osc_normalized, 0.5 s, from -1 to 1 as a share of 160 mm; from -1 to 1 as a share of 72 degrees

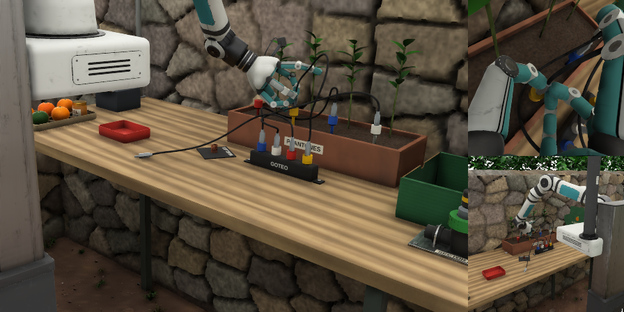R 761 81 165, 54 -65 -54, -83 -32 -45, 9, tips 0 -12 133, 89 -29 145, 9 7 131, -1 14 133, -89 -29 145. Base. Camera -331 -832 476, 65 69 -33, 73 -68 4

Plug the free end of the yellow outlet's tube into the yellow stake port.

[0.000, 0.003, -0.008, 0.000, 0.000, 0.000, 1.00, 0.000, 0.068, -0.074, 0.031, -0.010, -0.012, -0.036, -0.055, -0.062, 0.040, -0.055, -0.068, -0.022, -0.006, -0.008, 0.000, 0.000, 0.000]
